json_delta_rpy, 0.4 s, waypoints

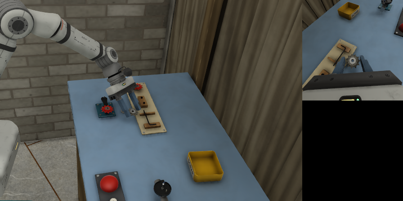R 615 143 64, 49 -47 -74, -69 -72 0, 46. Camera 529 -864 910, 12 78 -61, 99 -6 11

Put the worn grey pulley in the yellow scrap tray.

{"arm": {"position": {"x": 109.6, "y": -103.4, "z": -0.9}, "rotation": {"roll": 1.4, "pitch": 1.1, "yaw": 5.7}, "grip": 0.33}}
